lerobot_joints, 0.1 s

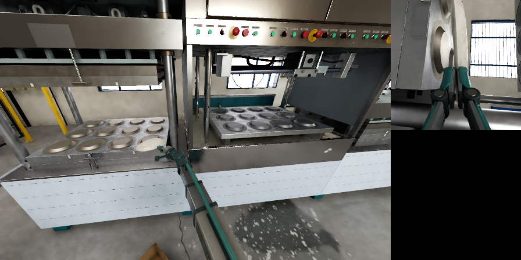R joints -15 93 98 104 64 -27 25, 862 314 985, 77 63 -14, 11 9 99, 2. Torso joints 488. Base. Camera 46 158 1510, 89 -11 -43, -13 -99 0
{"j1.pos": -15.0, "j2.pos": 93.4, "j3.pos": 97.7, "j4.pos": 103.5, "j5.pos": 64.3, "j6.pos": -26.8, "j7.pos": 24.7, "grip.pos": 2, "t1.pos": 488.0, "forward.pos": 0.0, "left.pos": 0.0, "turn_left.pos": 0.0}

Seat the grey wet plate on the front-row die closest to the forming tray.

{"j1.pos": -16.2, "j2.pos": 92.4, "j3.pos": 132.2, "j4.pos": 138.0, "j5.pos": 61.8, "j6.pos": -23.2, "j7.pos": 27.1, "grip.pos": 0, "t1.pos": 488.0, "forward.pos": 0.0, "left.pos": 0.0, "turn_left.pos": 0.0}
